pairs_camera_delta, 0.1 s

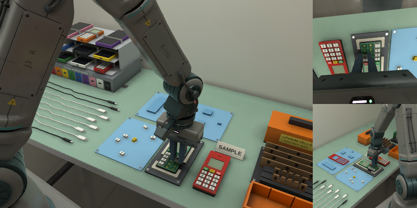R 57 142 758, -1 82 57, -88 -28 38, 12. Base. Camera 588, 0 -82 -57

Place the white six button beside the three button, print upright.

position x=-1 y=+6 z=+4 rotation rx=+0.0 ry=+0.0 rz=+0.0 grip=-2 | base forward=+0 left=+0 turn_left=+0.0
